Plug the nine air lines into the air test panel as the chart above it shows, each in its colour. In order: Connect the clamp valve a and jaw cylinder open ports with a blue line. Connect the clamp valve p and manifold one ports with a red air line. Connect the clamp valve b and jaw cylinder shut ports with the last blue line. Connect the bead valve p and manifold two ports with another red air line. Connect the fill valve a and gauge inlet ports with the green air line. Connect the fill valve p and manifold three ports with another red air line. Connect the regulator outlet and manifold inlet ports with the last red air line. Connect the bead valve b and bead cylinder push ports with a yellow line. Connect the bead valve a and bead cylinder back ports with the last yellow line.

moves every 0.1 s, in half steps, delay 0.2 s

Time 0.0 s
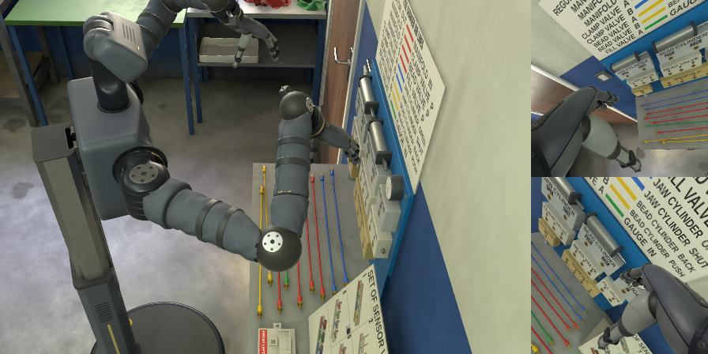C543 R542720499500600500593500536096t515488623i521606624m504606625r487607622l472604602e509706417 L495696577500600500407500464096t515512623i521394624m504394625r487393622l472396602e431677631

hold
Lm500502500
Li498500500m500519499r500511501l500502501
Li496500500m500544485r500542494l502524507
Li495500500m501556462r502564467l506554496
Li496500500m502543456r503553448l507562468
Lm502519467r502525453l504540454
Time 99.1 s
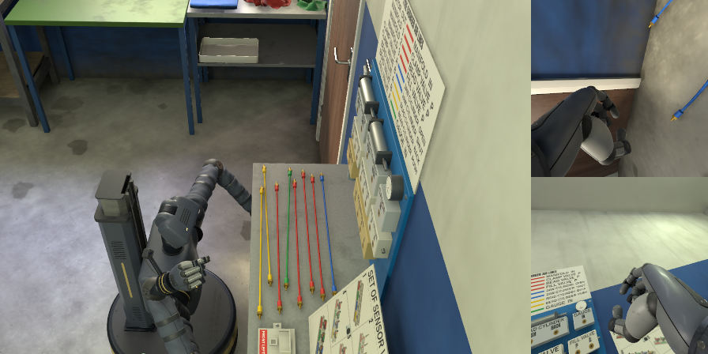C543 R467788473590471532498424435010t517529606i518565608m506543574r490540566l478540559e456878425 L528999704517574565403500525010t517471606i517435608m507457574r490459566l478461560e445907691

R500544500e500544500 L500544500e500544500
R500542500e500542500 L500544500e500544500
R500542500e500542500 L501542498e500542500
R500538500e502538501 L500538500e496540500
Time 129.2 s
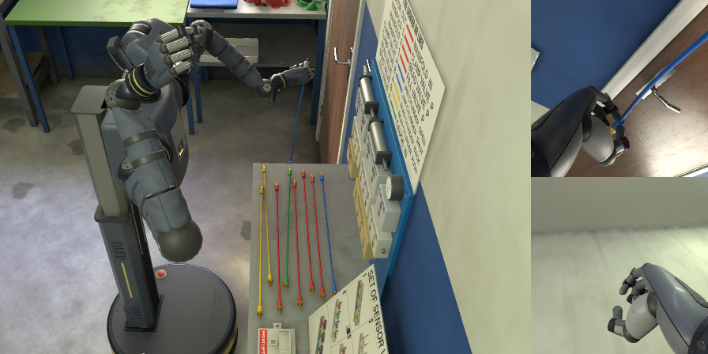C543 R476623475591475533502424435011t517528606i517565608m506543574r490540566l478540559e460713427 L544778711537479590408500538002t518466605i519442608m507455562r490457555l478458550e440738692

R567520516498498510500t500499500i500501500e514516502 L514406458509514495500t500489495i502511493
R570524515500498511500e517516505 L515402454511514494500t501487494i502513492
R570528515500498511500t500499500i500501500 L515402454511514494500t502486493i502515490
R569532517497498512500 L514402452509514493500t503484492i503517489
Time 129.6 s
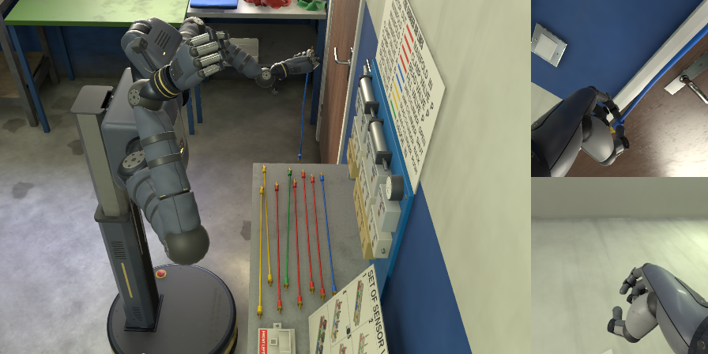C543 R489627478592481534508424436012t517527606i517566608m506543574r490540566l478540559e464716427 L547758702545472585412501547002t517465605i520442608m507455562r490457555l478458550e434736693

R569534517497498512500 L511404448509516493500t503482490i504518487
R568540519499498513500 L511406444509516493500
R566544518499498513500i500501500 L509408443509516493500
R566550520497498512500e505526498 L509412439509516493500
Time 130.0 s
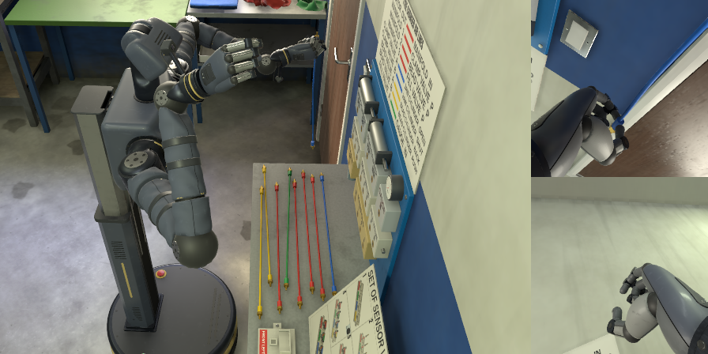C543 R504635482593490535515424437013t517527606i517567608m506543574r490540566l478540559e468721429 L551737691552463577417501556001t517465605i518442607m507455562r490457555l478458550e432735693

R566556520496496514500e505530498 L509414434509516493500
R562564518497496516500e505532498 L507418429509516493500t502484492i504516489
R562570518497496516500e504532500 L504422425508516492500t502483491i504517488
R557574518497496516500e499532497 L503430416508518492500t502484492i504516489
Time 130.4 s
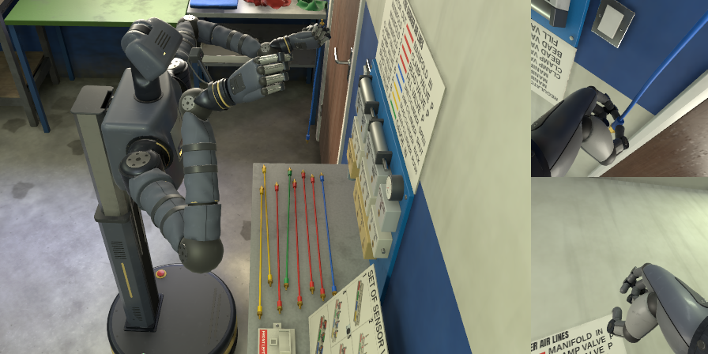C543 R519647487593499538524425439014t517527606i517568608m506543574r490540566l478540559e470727429 L553718677558456568424501565001t517465605i518442607m507455562r490457555l478458550e434734693

R553578519495496515500 L501438411508518492500t502489495i503513492l500499500
R549580519495496515500 L498450403508516492500t501493498i502509495m500500499
R544580519498494514500 L496458398506514492500e548484490
R539582517498494514500 L495468395505514493500e553480488
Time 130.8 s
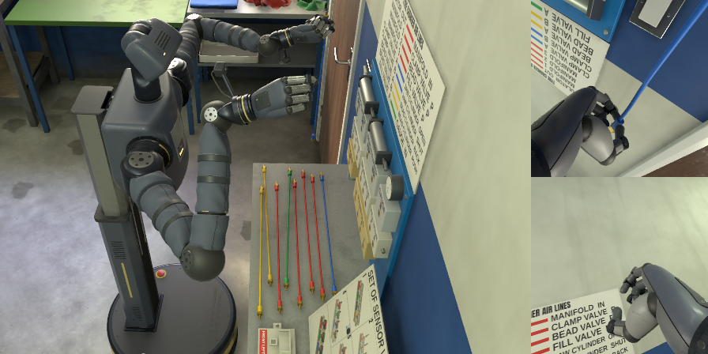C543 R531663491591511540534426442014t517527606i517568608m506543574r490540566l478540559e470734429 L554704659564449558433501574001t517465605i518442607m507455562r490457555l478458550e441733692

R533582514497494516500 L496478394505514493500m500500501e559480484
R527582514497494516500 L492486392504512495500
R524580515498496514500 L492492392504510495500
R522580514496496514500 L491498389504510495500
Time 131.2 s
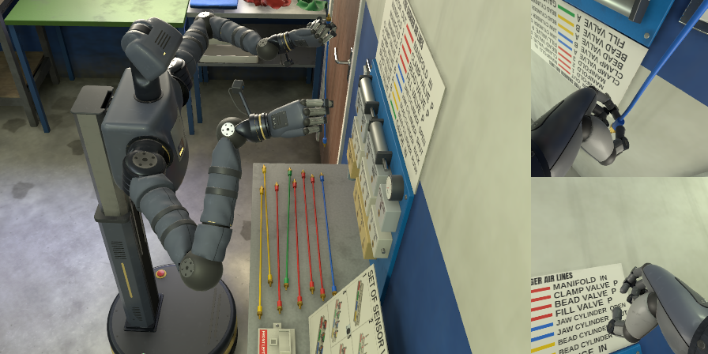C543 R538681495587522544545430445014t517527606i517568608m506543574r490540566l478540559e467742428 L553697636566444549441501580002t517466606i519442608m507455562r490456555l478458550e454729689

R520582513496494514500e479522493 L491500389502510494500
R519584512498494514500e476522490 L488502390502510496500
R515586511498494514500e477522492 L486502392503510497500
R513588510498494514500e479524493 L484502391503510497500e583482440
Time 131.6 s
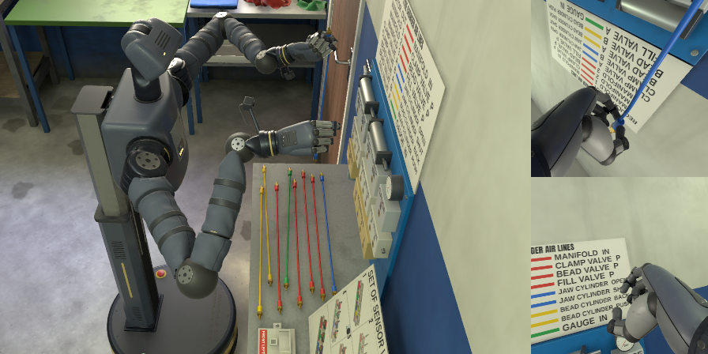C543 R543699498583531546554434448014t517527606i517568608m506543574r490540566l478540559e463747426 L551697613568441543447501585002t517466606i519442608m507455563r490456555l478458550e471726681

R512590512497494516500e478522495 L484504391501508498500e580480430
R510592511499494517500e478522495 L484504391501508498500e579484423
R508596512499492517500e478522495 L481506392501508498500e575488417
R506600511498492519500e478522495 L480506391501508498500e569490410
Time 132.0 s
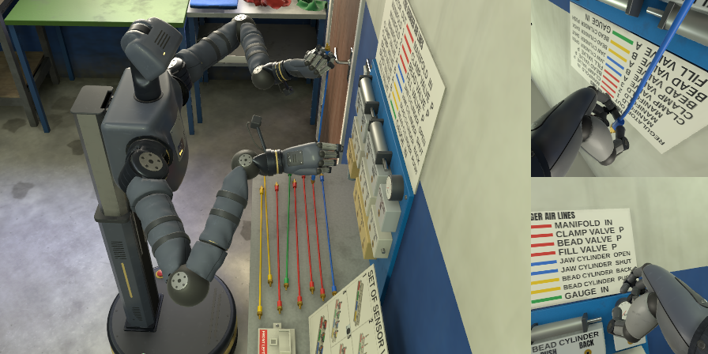C543 R546718500577541549563440451014t517527606i517568608m506543574r490540566l478540559e459752425 L548697589570439538452500588002t517466606i519442608m507455563r490456555l478458550e488722667

R503602512498492519500e477520497 L477508392501508498500e561494404
R500604511498492519500e477520497 L475508396500506500500e555496402
R498606510498492519500e477520497 L476510400500506500500e547498401
R496608509500492520500e479518498 L479512408502506501500e536502407
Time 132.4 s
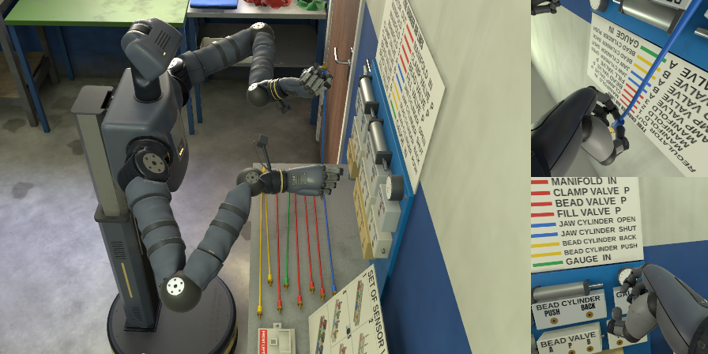C543 R547740503568551553573448456014t517527606i517568608m506543574r490540566l478540559e454757424 L544699566571438534457500590002t517466606i519442608m507455563r490456555l478458550e502721647

R492608509499492522500 L481512418500506500500e527502418
R488604508499492522500 L484514430500504500500
R486600507500492520500 L486514442500504500500
R484600506500492520500 L490516452500504500500t502492496i501508495l501501500
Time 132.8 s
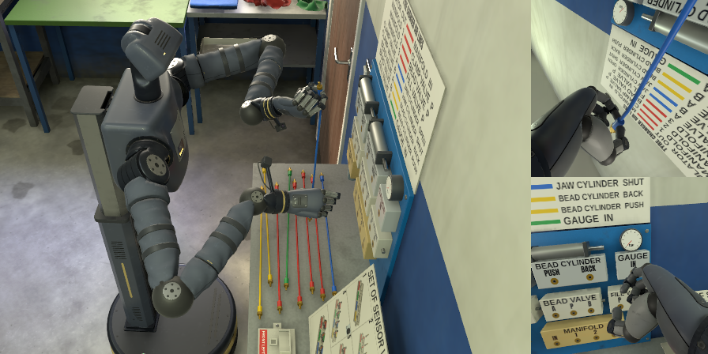C543 R545764505556561556583460461014t517527606i517568608m506543574r490540566l478540559e450761424 L540701546572438531461500592002t517466606i519442608m507455563r490456555l478458550e508721628

R480598507499492522500 L492516462500504500500
R478596506501492522500 L495516472
R475594507501494522500e489508500 L496518479500504500500
R473594506499494522500 L497518486
